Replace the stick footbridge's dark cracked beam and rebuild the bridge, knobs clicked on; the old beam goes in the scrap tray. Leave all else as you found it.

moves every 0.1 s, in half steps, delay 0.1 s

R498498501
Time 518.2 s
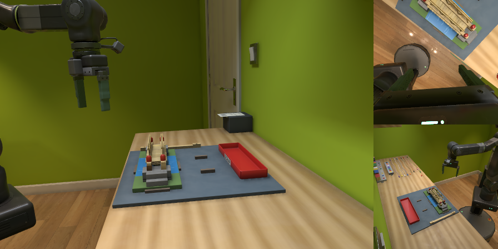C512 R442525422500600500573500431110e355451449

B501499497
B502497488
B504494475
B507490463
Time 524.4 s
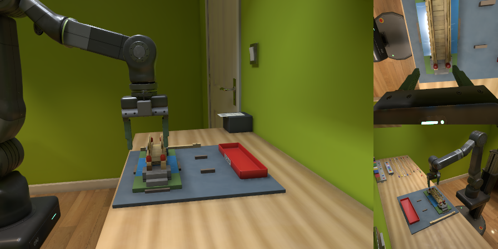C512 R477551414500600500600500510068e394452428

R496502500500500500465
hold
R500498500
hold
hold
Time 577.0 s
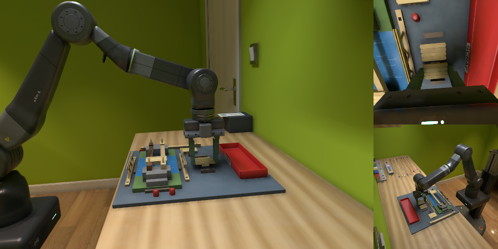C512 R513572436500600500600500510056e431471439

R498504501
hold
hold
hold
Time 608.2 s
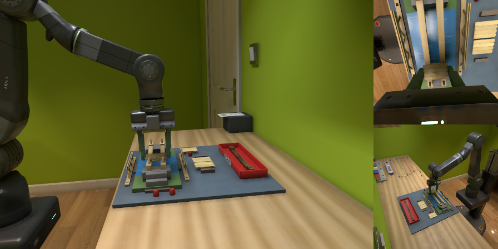C512 R480561423500600501600500510056e401454431

R498506501
hold
hold
R499500498
R499502498500500500513
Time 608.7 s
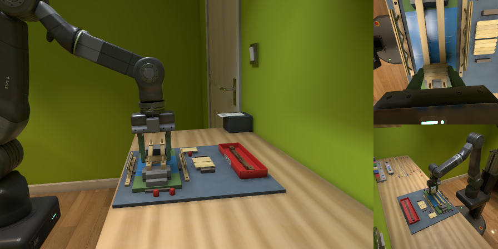C512 R480562423500600501600500510056e402455431

hold
hold
R497500499
hold
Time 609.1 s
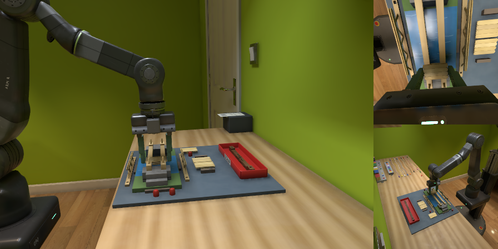C512 R480563422500600501600500510069e402455431

hold
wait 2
R503482503
R514466507
R545470520497500499500
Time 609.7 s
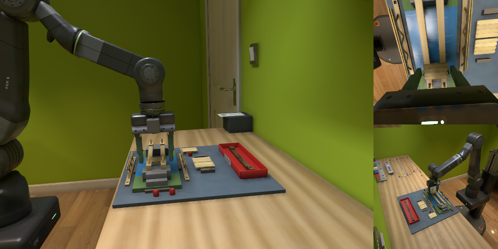C512 R481560423500600501600500510069e402454431

R578484532
R599496539
R601504540
R591522538
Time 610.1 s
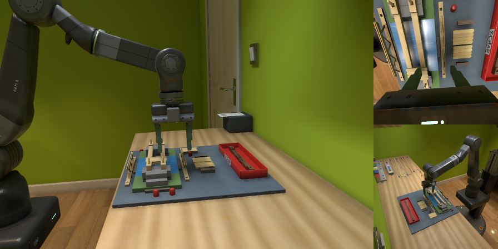C512 R499558430500600500600500510069e417461435

R578538532
R550544521
R519540509
R503522501
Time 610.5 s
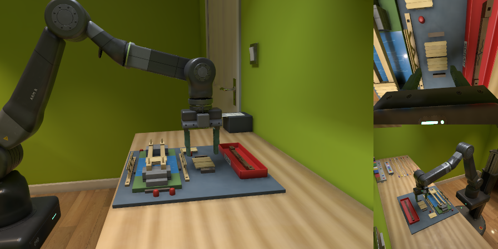C512 R513565436500600500600500510069e428468438

hold
R497498499
hold
R497500499
